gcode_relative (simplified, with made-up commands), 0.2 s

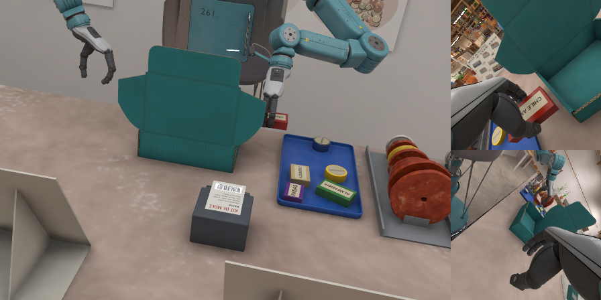R 427 -302 141, 20 -5 -98, 21 98 0, 54, tips 15 12 124, 21 81 125, 4 81 125. L 455 192 116, 0 0 -100, -100 -4 0, 50, tips 15 -15 124, 21 -79 125, 4 -80 125. Base. Camera 1772 187 747, -87 -6 -50, -14 98 12

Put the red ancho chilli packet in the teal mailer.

T2 G91 G1 X5.0 Y-43.6 Z3.2 A0.0 B0.0 C-0.7 S35.0
